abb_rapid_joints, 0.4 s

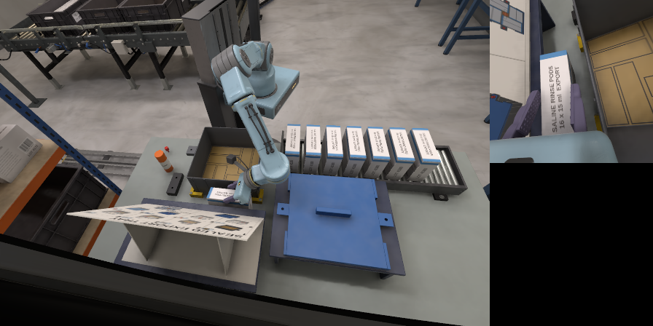R joints 75 60 33 82 -113 103 -60, 257 -575 132, -70 -37 -61, -34 93 -17, 48. Torso joints 533. Base. Camera 569 -849 813, -38 46 -80, 85 51 -12
MoveAbsJ [75.0,60.3,32.7,81.7,-112.9,103.4,-60.2], vmax, fine, tool0;
g_MoveTo 47.7;
Set_torso [532.9];
Set_base [0.0,0.0,0.0];

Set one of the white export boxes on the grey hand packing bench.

MoveAbsJ [77.1,60.3,33.2,81.9,-113.3,103.3,-61.3], vmax, fine, tool0;
g_MoveTo 38.6;
